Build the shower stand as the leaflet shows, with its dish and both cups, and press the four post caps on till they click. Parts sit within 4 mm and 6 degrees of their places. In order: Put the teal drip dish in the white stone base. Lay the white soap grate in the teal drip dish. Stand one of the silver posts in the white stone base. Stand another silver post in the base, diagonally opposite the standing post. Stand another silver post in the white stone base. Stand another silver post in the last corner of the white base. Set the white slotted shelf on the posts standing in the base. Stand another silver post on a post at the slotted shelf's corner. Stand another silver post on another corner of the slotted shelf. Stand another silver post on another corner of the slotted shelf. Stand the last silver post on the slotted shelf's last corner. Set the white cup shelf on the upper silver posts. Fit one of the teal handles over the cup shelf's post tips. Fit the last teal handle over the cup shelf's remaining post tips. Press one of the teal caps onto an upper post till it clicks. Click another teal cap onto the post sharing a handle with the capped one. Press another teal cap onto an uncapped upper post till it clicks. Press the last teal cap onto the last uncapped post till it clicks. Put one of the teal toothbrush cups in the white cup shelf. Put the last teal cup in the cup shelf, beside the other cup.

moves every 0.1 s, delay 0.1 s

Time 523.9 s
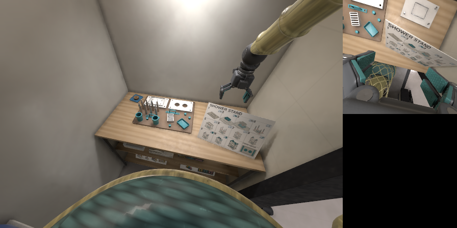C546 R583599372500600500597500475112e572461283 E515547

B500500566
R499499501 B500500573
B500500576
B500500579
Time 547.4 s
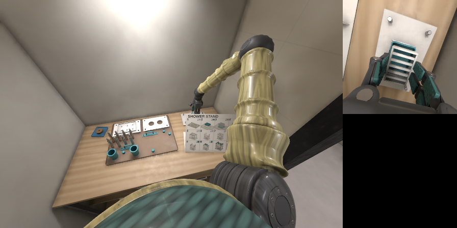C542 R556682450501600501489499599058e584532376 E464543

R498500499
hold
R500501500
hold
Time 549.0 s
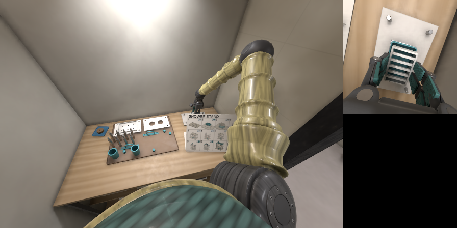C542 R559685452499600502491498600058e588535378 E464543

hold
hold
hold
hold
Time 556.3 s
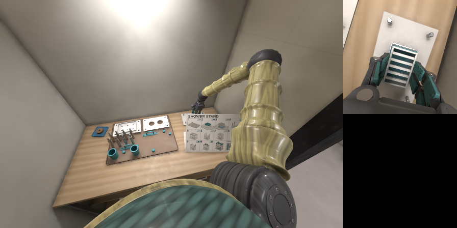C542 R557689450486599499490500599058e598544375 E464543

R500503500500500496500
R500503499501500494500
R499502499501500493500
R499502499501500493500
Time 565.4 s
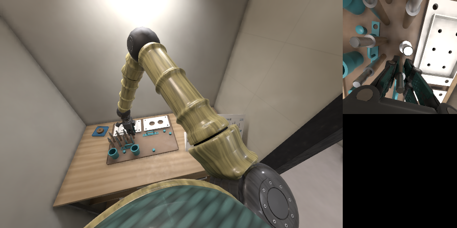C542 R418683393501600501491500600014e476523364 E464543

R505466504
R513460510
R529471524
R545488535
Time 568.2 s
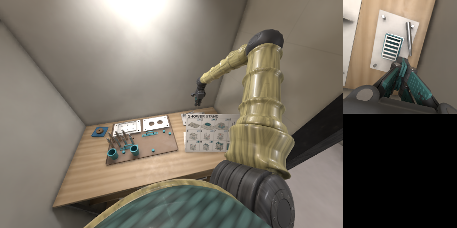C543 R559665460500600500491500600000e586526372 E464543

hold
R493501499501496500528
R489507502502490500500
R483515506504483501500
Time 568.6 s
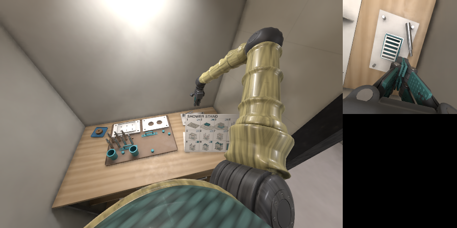C543 R556666459501600501484499599017e584526372 E464543

R477520510506477502500
R479524510506475502500
R483525509506476502500
R489528507504484501500
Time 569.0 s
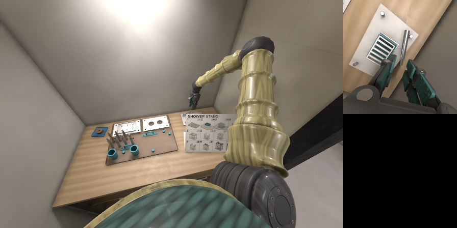C542 R549675465497600509451491587028e586536377 E464543

R494529505502493501500
R498526503
R502521502
R503512501
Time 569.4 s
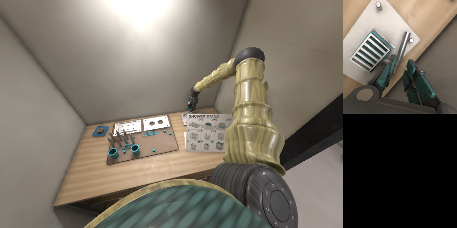C542 R549685467496599509446490583028e586544382 E464543

R502504500
hold
hold
hold
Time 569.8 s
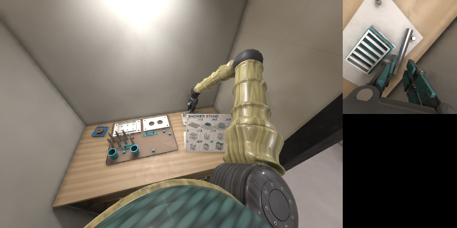C542 R548687467495599510446489584028e584545381 E464543

R498498498
R497498498
R496497497
hold
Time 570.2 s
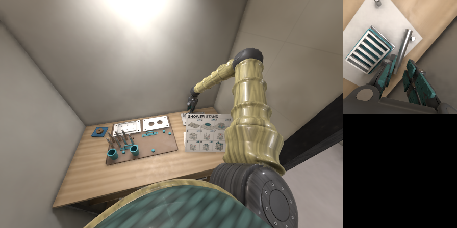C542 R546686466495599510446489584028e583543381 E464543

R499499498
hold
hold
R503510502
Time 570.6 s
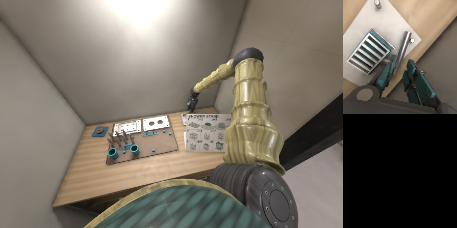C542 R548686467495599510446489583028e585544382 E464543

R505519504500501500500
R505524504
R502522502
R500512500
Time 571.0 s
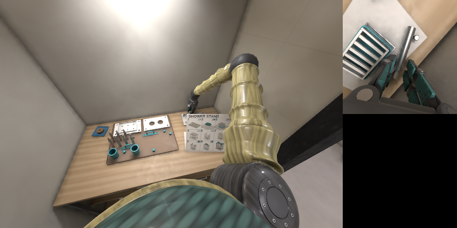C542 R549695468495599509447490584028e583551384 E464543

hold
hold
R498499498500500499472
hold
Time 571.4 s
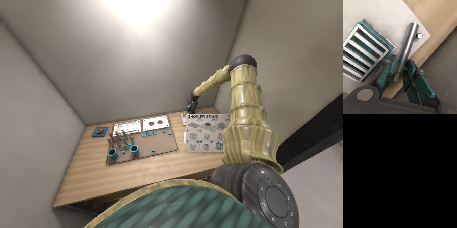C542 R548696467496599509447490584028e581551383 E464543

hold
hold
hold
hold
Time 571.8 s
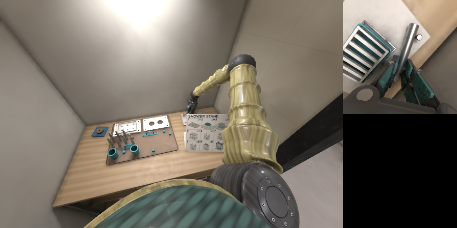C542 R548696468496599509447490584018e581551384 E464543

hold
hold
hold
hold
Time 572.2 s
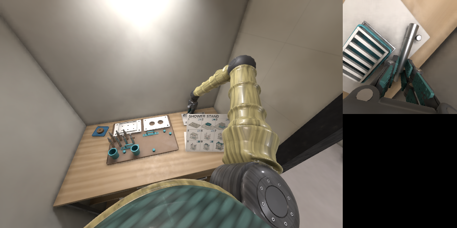C542 R549696468496599509447490584018e583552385 E464543

hold
R500499499
R501500500501500500500
hold
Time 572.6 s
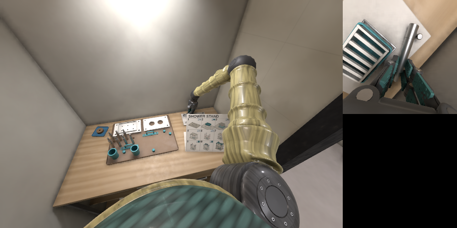C542 R549696468496599510447489584018e583552384 E464543

hold
hold
R500494500
R500488500
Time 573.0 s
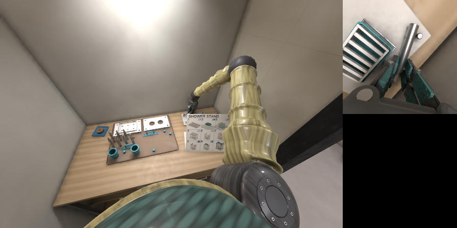C542 R550695469496599510447489584018e584552384 E464543

R498482499501500498500
R497478497502501495500e490478499
R497476497503502490500
R497477495504503487500
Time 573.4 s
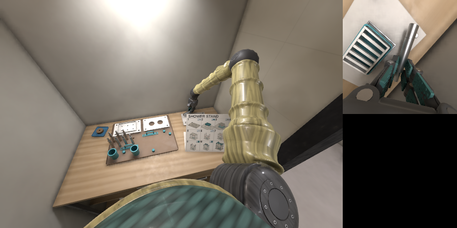C542 R549688467503599513447490584018e577542383 E464543

R494477496505503484500
R494479496506503482500
R493480496507503481500
R493481496507504481500
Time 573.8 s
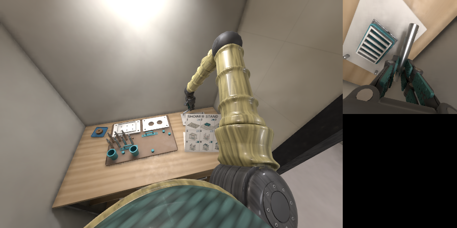C543 R546679465526594521449495586018e545527382 E464543

R492483496507504482500
R492487496507504482500
R494491498507504482500e431513494
R496493500507504482500
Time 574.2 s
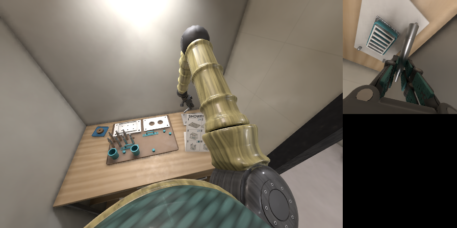C542 R546672466551581529454498589018e517526383 E464543

R497495501506504482500
R493493498506503482500
R488490495507503482500
R487490494507504482500
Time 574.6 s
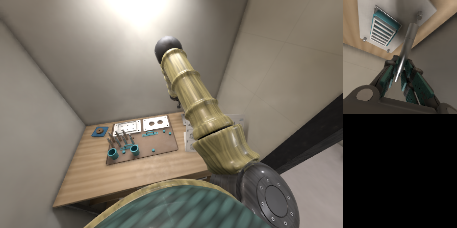C542 R542669465571563532458501591018e490535377 E464543

R487492496507504482500
R489496498507503482500
R490498498507503482500
R487497497507504481500
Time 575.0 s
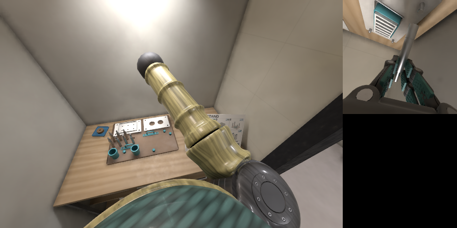C542 R537667464586539533463502593018e473549372 E464543

R486498496507504481500
R487502496507503482500e481546494
R489506497507503484500
R490508496506503486500
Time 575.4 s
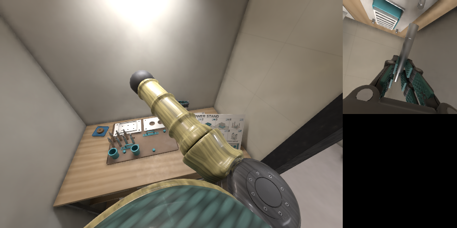C542 R532667463594513531469500595018e465567370 E464543

R491508496504502488500
R493507496503501491500
R496504498502501495500
R499501499501500498500
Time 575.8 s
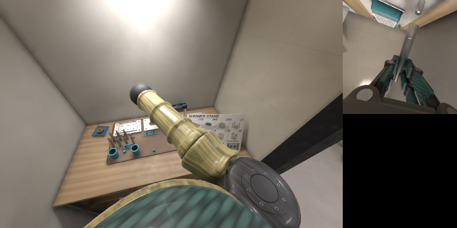C542 R529670461596499529471500596018e463579368 E464543

hold
hold
R499499499
R498500498
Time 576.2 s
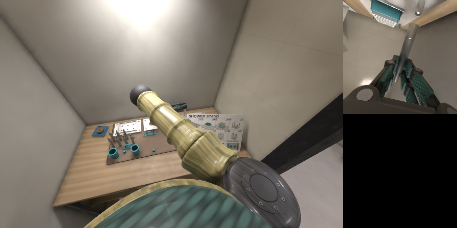C542 R529670461596499529471500596018e463579368 E464543

R496500497
R495500496
R496501496
R499503498
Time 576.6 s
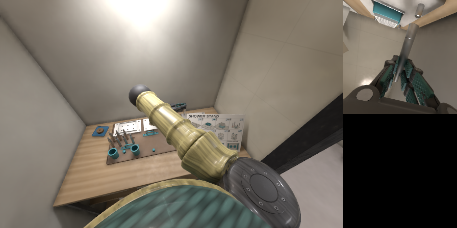C542 R527671460596499529471500596018e461579367 E464543

R500505499
R500505500
R500505500
R500505499
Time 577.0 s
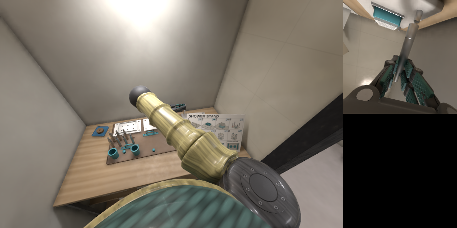C542 R527673460596499529471500596018e462581367 E464543

R500505499
R500505500
R500507500
R500500500500500500500
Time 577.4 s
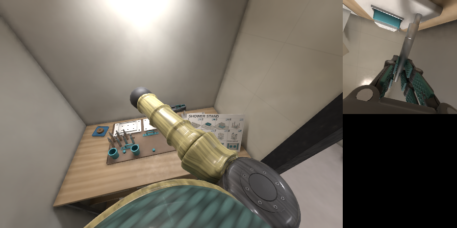C542 R527674460596498529471500596018e462583368 E464543

hold
hold
hold
hold
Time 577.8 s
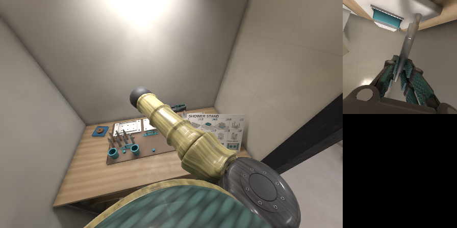C542 R527674460596498529471500596018e462582368 E464543

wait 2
R500499500
R500498500
R500498501
R499498501
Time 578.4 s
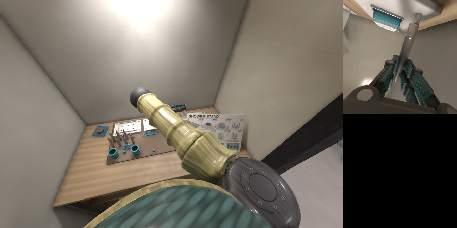C542 R527673460596498529471500596018e462582367 E464543

R499501501
R500503500
R500505500
R500505500
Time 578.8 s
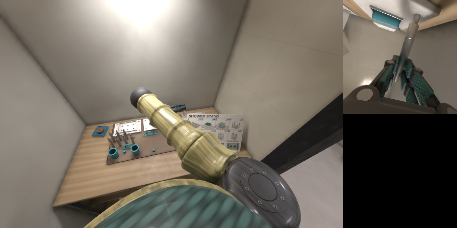C542 R527675460596498529471500596018e462583368 E464543

R500505499
R500505499
R500505500
R500505500
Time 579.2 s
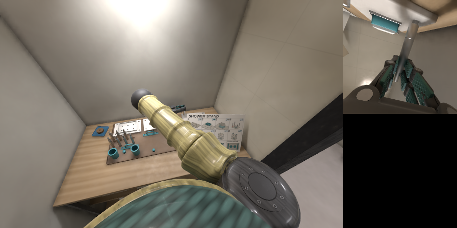C542 R527677460596498529471500596018e463586368 E464543

R500506500
R500506499
R500506499
R500508499
